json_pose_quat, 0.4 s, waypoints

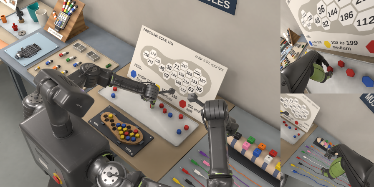R 423 -333 359, -18 3 -98, 98 -2 -18, 38, tips 15 21 124, 24 73 125, 6 73 125, -10 40 66, -21 39 59. L 602 157 28, 0 0 -100, -63 -78 0, 7, tips 15 -31 124, 16 -62 125, 7 -44 68, -9 -41 61, -21 -40 55. Base. Camera -285 -708 1373, 48 51 -71, 70 -71 -4
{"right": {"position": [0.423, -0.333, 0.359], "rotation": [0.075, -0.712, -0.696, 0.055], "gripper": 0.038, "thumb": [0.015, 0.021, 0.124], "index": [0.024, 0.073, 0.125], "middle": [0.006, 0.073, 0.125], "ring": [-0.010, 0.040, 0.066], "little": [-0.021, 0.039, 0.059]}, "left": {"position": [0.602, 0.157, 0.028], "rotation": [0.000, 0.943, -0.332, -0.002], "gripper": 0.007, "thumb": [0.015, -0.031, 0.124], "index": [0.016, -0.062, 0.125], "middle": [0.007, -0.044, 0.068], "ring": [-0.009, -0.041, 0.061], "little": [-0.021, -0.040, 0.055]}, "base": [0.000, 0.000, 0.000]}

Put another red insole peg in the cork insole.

{"right": {"position": [0.424, -0.332, 0.359], "rotation": [0.075, -0.712, -0.696, 0.057], "index": [0.023, 0.074, 0.125], "ring": [-0.010, 0.040, 0.065]}, "left": {"position": [0.601, 0.157, 0.028], "rotation": [0.002, 0.945, -0.326, -0.001], "thumb": [0.015, -0.030, 0.125], "index": [0.015, -0.063, 0.125], "middle": [0.007, -0.044, 0.069], "ring": [-0.010, -0.041, 0.062], "little": [-0.021, -0.040, 0.056]}}
